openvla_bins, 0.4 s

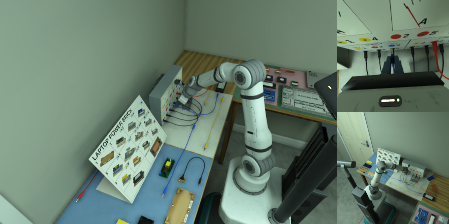R 49 -41 1341, -46 51 73, 39 -63 68, 10. Base. Camera 965, -1 -73 -68

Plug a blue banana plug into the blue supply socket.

121 126 130 128 128 128 0 128 128 128
